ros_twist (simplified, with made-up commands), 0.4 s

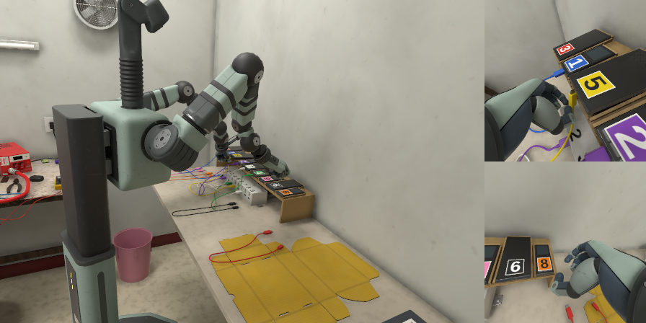R 524 -198 201, 40 29 -87, 57 -82 -1, 14, tips 14 21 91, 14 59 92, 6 36 62, -8 33 55. L 652 238 93, 43 -21 -88, -15 -98 16, 0, tips 14 -31 90, 16 -47 91, 5 -37 63, -8 -34 56. Base. Camera -349 -921 647, 65 68 -33, 74 -67 8

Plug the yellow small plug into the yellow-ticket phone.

right_twist: {linear: {x: 0.000, y: 0.000, z: 0.000}, angular: {x: 0.00, y: 0.00, z: 0.00}}
right_gripper: {position: 0.014}
right_thumb: {thumb_x: 0.000, thumb_y: 0.000, thumb_z: 0.000}
right_index: {index_x: 0.000, index_y: 0.000, index_z: 0.000}
right_middle: {middle_x: 0.000, middle_y: 0.000, middle_z: 0.000}
right_ring: {ring_x: 0.000, ring_y: 0.000, ring_z: 0.000}
left_twist: {linear: {x: 0.000, y: 0.000, z: -0.004}, angular: {x: 0.00, y: 0.00, z: 0.00}}
left_gripper: {position: 0.000}
left_thumb: {thumb_x: -0.001, thumb_y: 0.003, thumb_z: -0.001}
left_index: {index_x: 0.000, index_y: 0.000, index_z: 0.000}
left_middle: {middle_x: 0.000, middle_y: 0.000, middle_z: 0.000}
left_ring: {ring_x: 0.000, ring_y: 0.000, ring_z: 0.000}
cmd_vel: {linear: {x: 0.000, y: 0.000}, angular: {z: 0.000}}
